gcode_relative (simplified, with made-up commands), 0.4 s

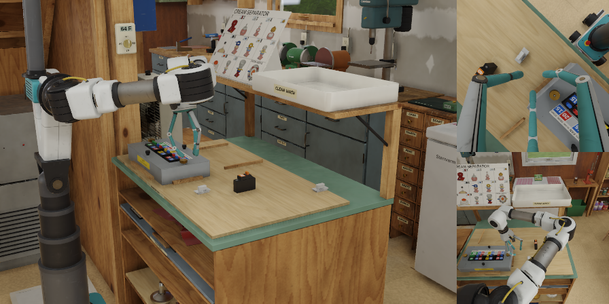R 439 -172 1000, 2 -24 -97, -21 95 -24, 46, tips 0 -29 200, 26 15 199, -26 15 199. Base. Camera -300 -1802 1558, 46 84 -30, 88 -48 -1

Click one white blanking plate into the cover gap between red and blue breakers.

G91 G1 X0.1 Y-58.2 Z-40.8 A-1.6 B-1.6 C-5.1 S46.3
